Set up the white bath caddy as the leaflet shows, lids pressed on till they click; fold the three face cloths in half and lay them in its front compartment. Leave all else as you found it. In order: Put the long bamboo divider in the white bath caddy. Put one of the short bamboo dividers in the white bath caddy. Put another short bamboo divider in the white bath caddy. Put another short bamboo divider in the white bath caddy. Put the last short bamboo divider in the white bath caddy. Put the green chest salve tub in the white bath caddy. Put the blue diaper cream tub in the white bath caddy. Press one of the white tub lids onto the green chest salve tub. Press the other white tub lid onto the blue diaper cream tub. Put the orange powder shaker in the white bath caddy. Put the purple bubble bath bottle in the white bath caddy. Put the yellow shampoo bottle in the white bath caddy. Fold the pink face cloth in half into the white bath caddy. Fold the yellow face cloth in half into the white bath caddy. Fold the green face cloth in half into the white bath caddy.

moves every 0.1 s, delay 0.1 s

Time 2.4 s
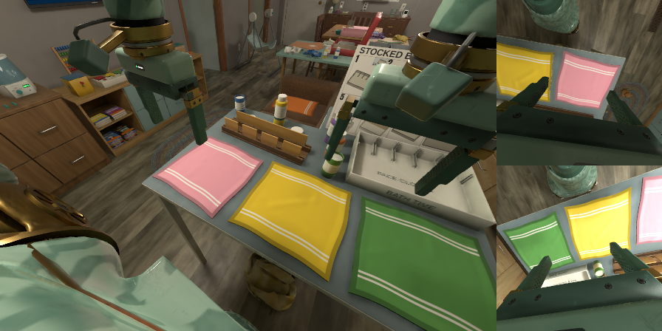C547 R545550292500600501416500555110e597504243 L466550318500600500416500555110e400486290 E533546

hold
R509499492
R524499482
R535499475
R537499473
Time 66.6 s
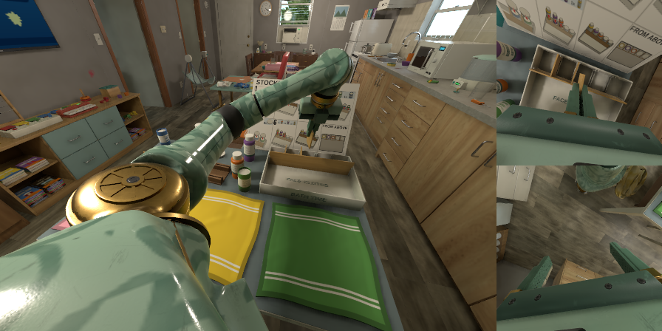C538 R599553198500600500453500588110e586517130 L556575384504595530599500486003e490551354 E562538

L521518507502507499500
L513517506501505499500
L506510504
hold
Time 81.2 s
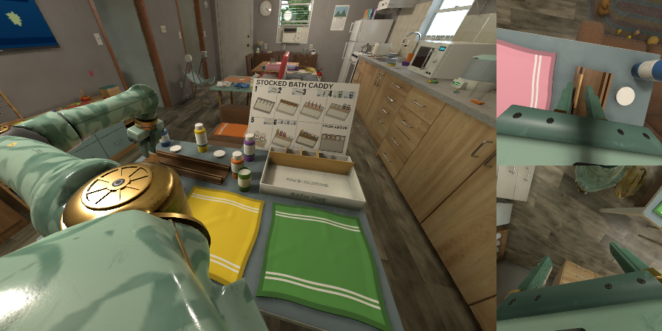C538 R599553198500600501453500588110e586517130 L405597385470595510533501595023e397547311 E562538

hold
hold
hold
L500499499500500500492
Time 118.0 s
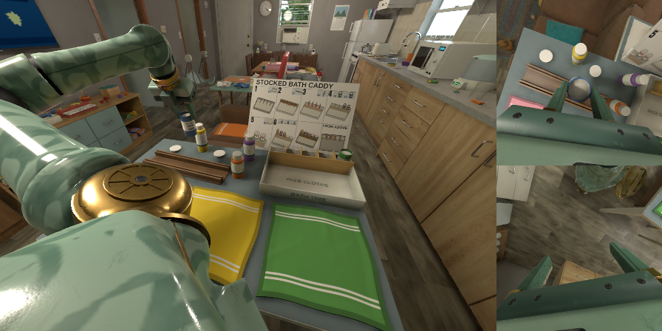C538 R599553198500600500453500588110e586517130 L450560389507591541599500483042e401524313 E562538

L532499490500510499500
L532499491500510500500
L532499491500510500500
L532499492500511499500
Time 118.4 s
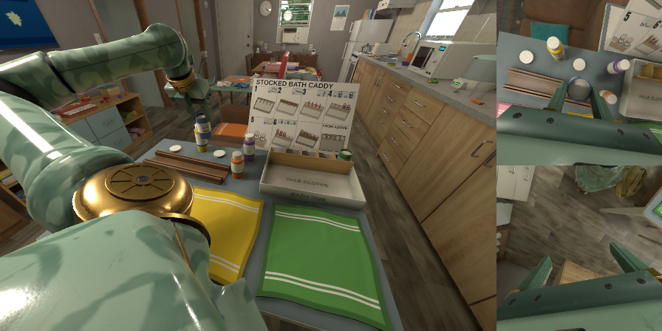C538 R599553198500600500453500588110e586517130 L463560385512591539595500470042e403524316 E562538

L533499492500511499500
L533499492500510500500e512505519
L533499493500510500500
L532499494500510500500
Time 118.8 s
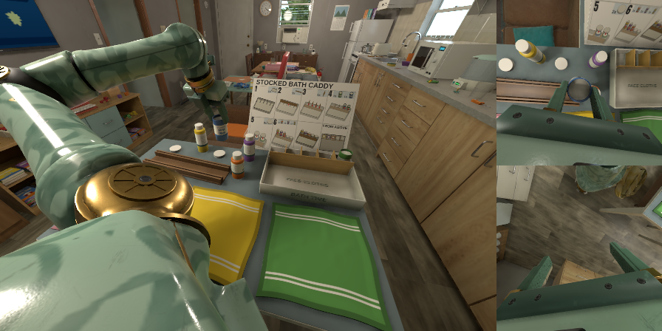C538 R599553198500600500453500588110e586517130 L479559381519591536589500454042e409525326 E562538

L532499493500510500500
L532499493500510499500
L532499494500509499500
L532499495500507500500
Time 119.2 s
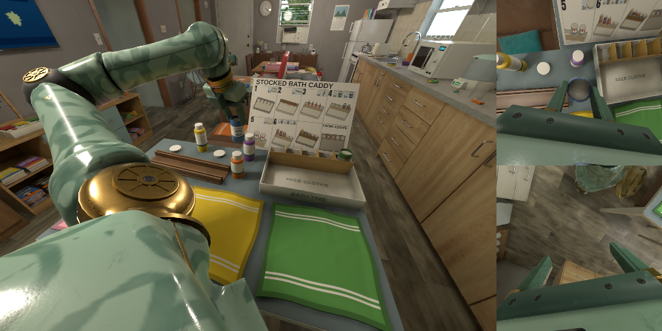C538 R599553198500600500453500588110e586517130 L492559379524591533581500442042e414526332 E562538

L532500496500505500500
L532500497500503500500
L532500499500502500500
L531501500500502500500
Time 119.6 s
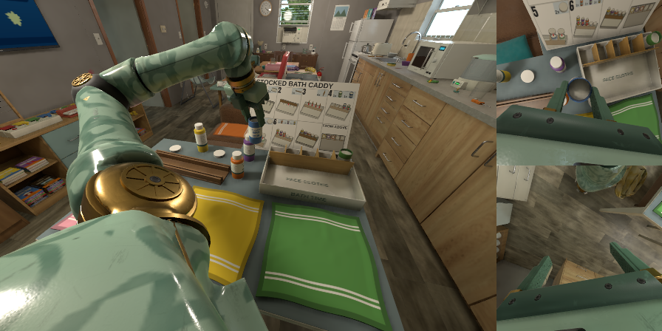C538 R599553198500600500453500588110e586517130 L508560377526592530576500435042e429533345 E562538

L532502500500502500500
L533502501500502500500e543531520
L533502502500502500500
L533501502500502500500
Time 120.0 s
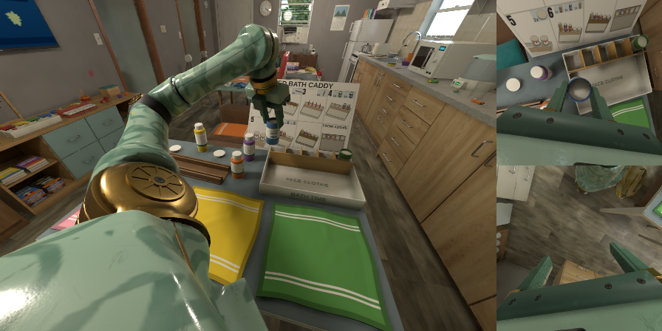C538 R599553198500600500453500588110e586517130 L523561378527592529574499433042e447546354 E562538

L532503503500502500500
L532503503500502500500
L532504503500502500500
L532503503500502500500
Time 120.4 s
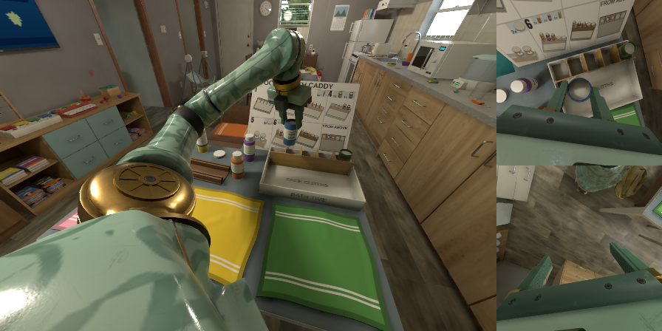C538 R599553198500600500453500588110e586517130 L535563379527592527572500431042e460551356 E562538

L531503504500502500500
L531504504500502500500
L532505504500502500500
L532505504500501500500
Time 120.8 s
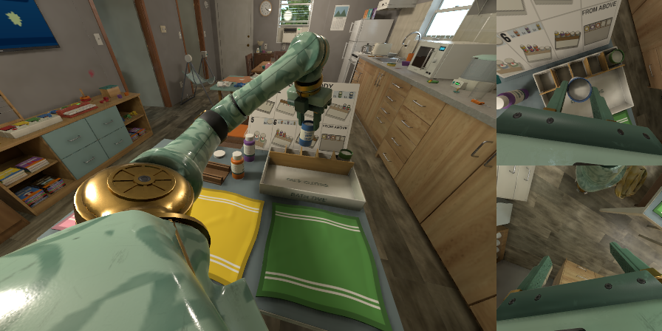C538 R599553198500600500453500588110e586517130 L552565381526593525570500428042e480555355 E562538

L532506504500500500500
L531508505499500501500
L527511506
L522513506500501500500
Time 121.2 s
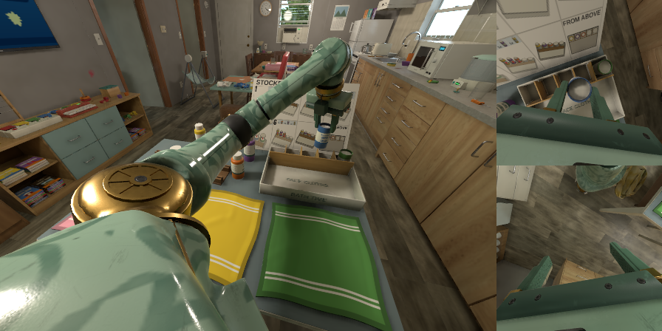C538 R599553198500600500453500588110e586517130 L564568383525594524569500428042e492555353 E562538

L515514504
L508513503
L503508502
L500502501
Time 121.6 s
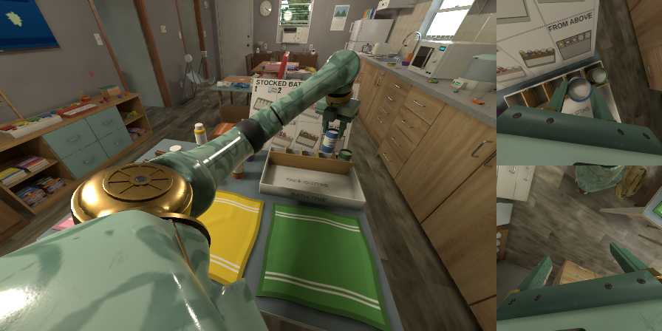C538 R599553198500600500453500588110e586517130 L572575384525594523569500427042e498558350 E562538

hold
L499499500
L499500500
L499502500
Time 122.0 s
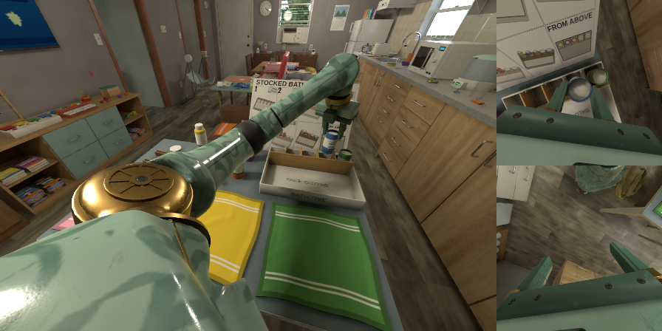C538 R599553198500600500453500588110e586517130 L572575385525594523569500427042e498558350 E562538

L499505499
L499509499
L499512499
L499512500
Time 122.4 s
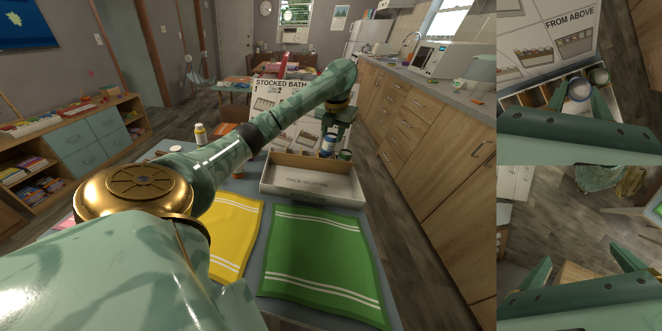C538 R599553198500600500453500588110e586517130 L572579385525594523569500427042e498560350 E562538

L499513500
L499513500
L499513500
L500512500
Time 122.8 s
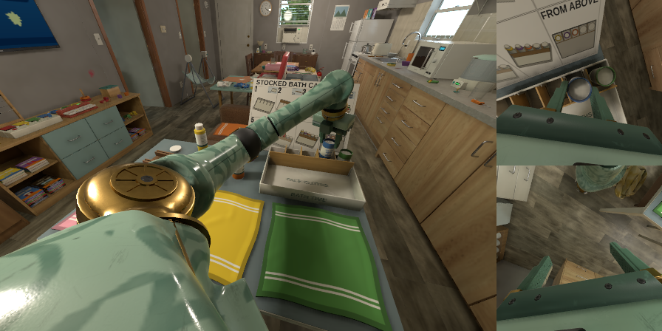C538 R599553198500600500453500588110e586517130 L571586385525594523569500427042e496564349 E562538

L500512499
L499510499
L499506500
L499503500
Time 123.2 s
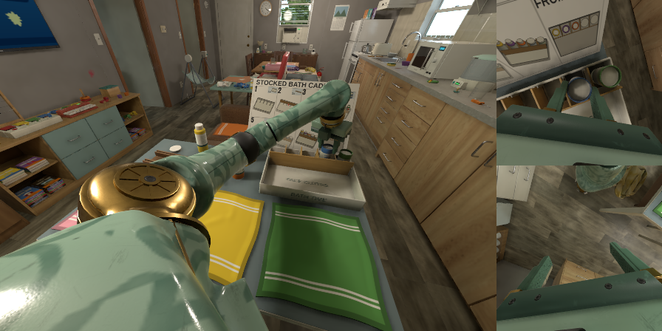C538 R599553198500600500453500588110e586517130 L571590385525594523569500427042e495566349 E562538

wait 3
L500499500
L500500500
L500501499
L499501499
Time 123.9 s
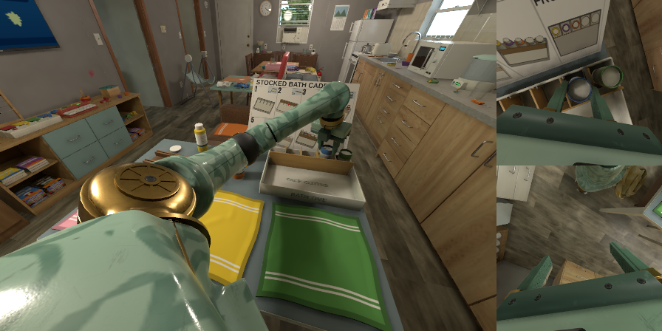C538 R599553198500600500453500588110e586517130 L572591385525594523569500427042e495566349 E562538

L499501500
L500501500
L500501499
L499501499
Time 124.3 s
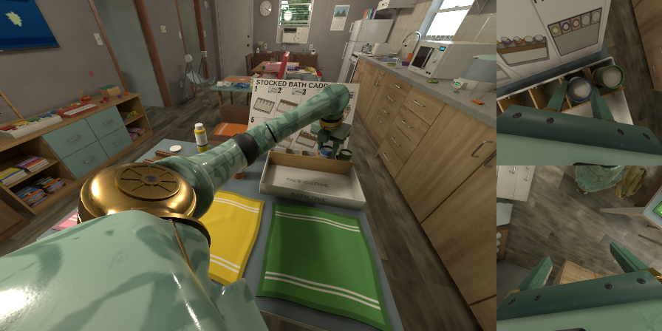C538 R599553198500600500453500588110e586517130 L572592385525594523569500427042e494567349 E562538

L499501500
L499501500
L500501500
L500501500
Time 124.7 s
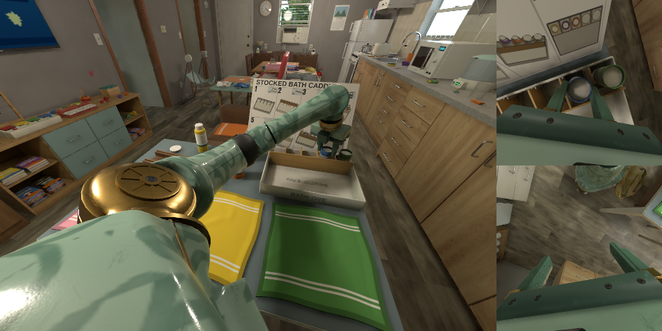C538 R599553198500600500453500588110e586517130 L572593385525594523569500427042e494567349 E562538

L499501499
L499502499
hold
L500499500
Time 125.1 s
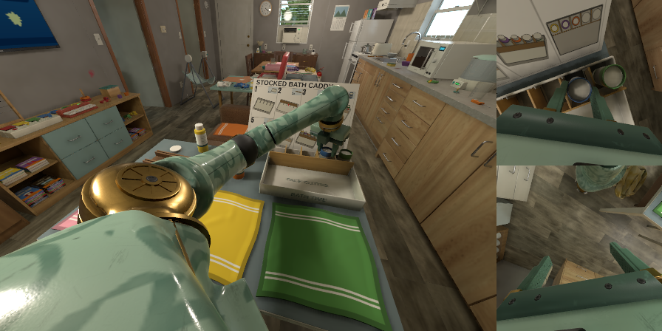C538 R599553198500600501453500588110e586517130 L572593385525594524569500427042e494567349 E562538

hold
hold
hold
hold
hold
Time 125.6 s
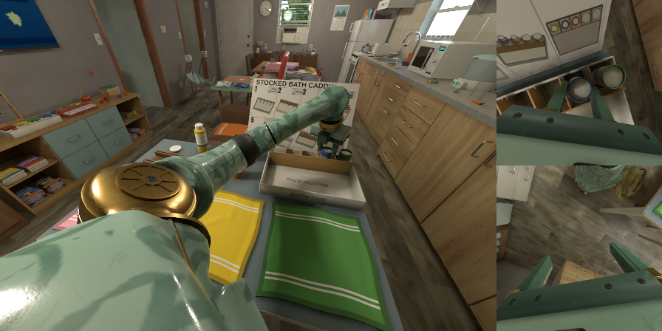C538 R599553198500600500453500588110e586517130 L572593385525594523569500427042e494567349 E562538

L499500500500500500510
L499499500500500500509
hold
hold
hold
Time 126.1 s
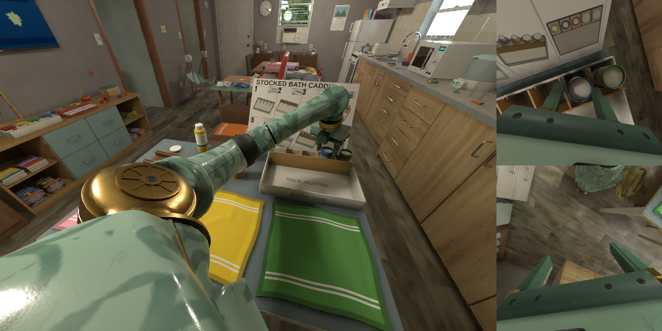C538 R599553198500600500453500588110e586517130 L572593385525594523569500427051e494567349 E562538

hold
L499493499
L499484499500500500505
L496474498500498500500
L492469497500497500504
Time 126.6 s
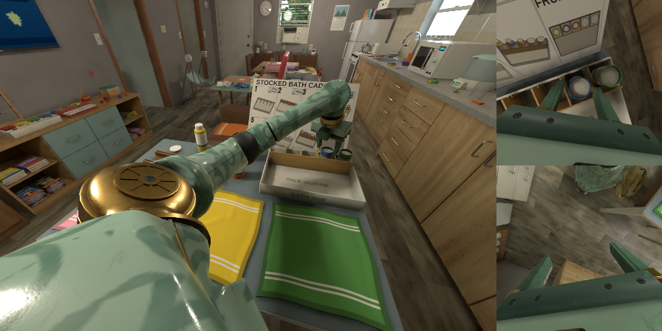C538 R599553198500600500453500588110e586517130 L571588384525594523569500428056e495566349 E562538

L486469495501496500500
L481471493500495500500
L477479494500494500500
L476488495500493500503
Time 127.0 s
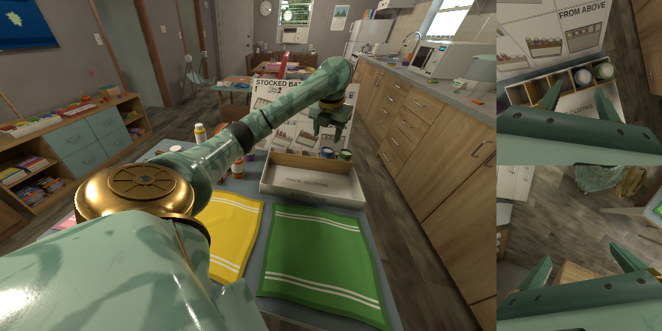C538 R599553198500600501453500588110e586517130 L563575382524594526575500433059e489559353 E562538

L472492495499491500500
L469493495499490500500
L466494495499490501500
L463495496499490501500
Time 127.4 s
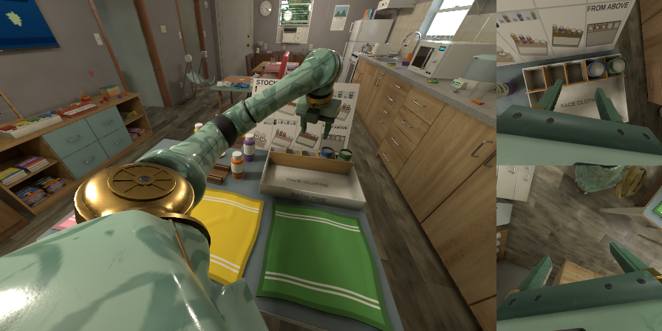C538 R599553198500600501453500588110e586517130 L550571380520594529583500445062e477555356 E562538

L462496498499491501500
L462497499499491500503
L461498500499490500500
L461498502499490501503
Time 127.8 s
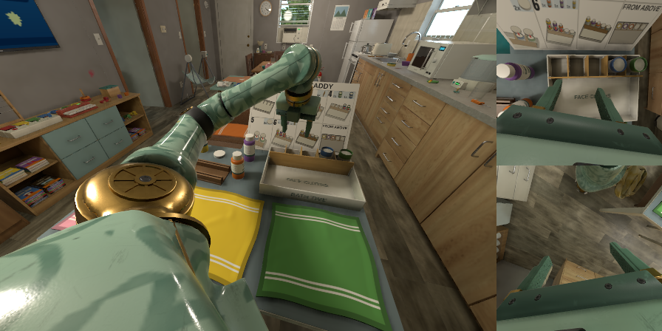C538 R599553198500600501453500588110e586517130 L536570379516593532590499456065e465552356 E562538

L463499505500490501500
L465500507500490501500
L465500509499490500500
L466500510498490500500
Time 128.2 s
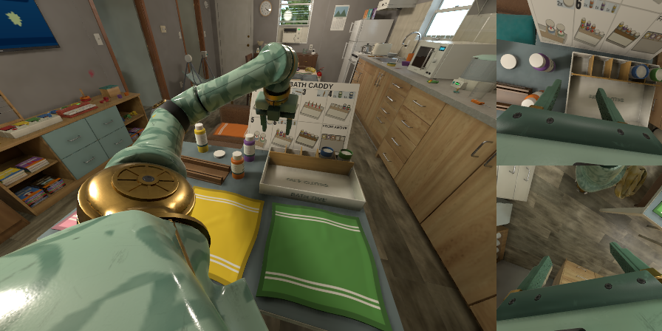C538 R599553198500600501453500588110e586517130 L518569382510594534596500472066e446545354 E562538

L466499511498489500500
L465500512498489500500
L465500512499490501500
L465500511499490501500
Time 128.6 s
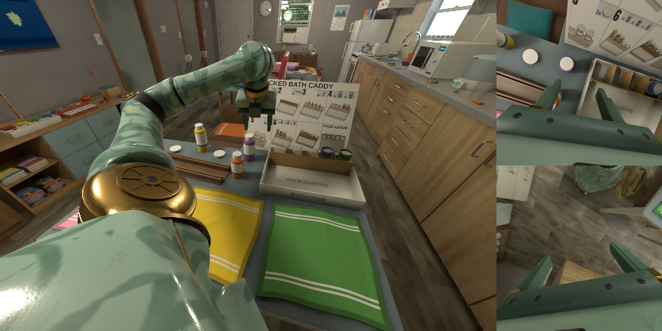C538 R599553198500600501453500588110e586517130 L503569388505594533599500487066e434539349 E562538

L465501511499489500500
L466501512499490500500
L467501512498490500500
L469500511498489500500
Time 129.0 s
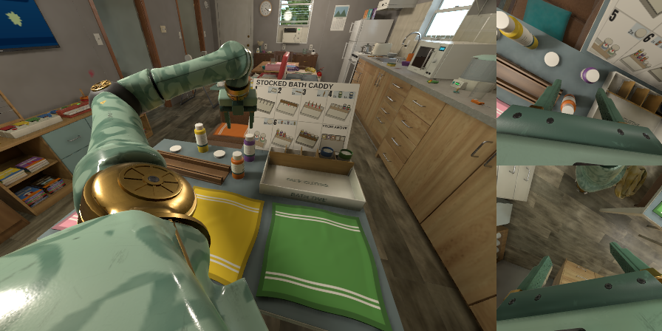C538 R599553198500600501453500588110e586517130 L488570393500595531600499503066e425533343 E562538

L470501511499489501500
L472502511499490501500
L474507513498491500500
L477513516498492499500
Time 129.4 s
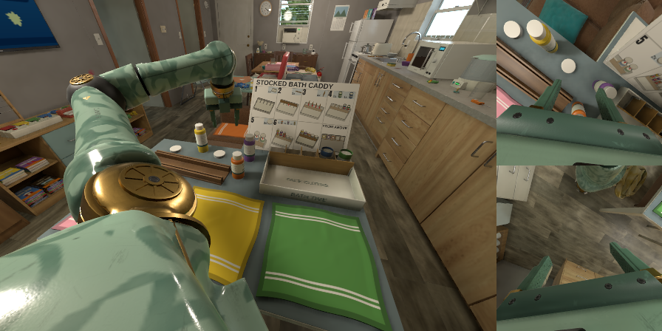C538 R599553198500600501453500588110e586517130 L477571397495596529599500517066e422530340 E562538

L479521518498492499500
L483527516497493500500
L489529511498495500500
L495529506499497500500
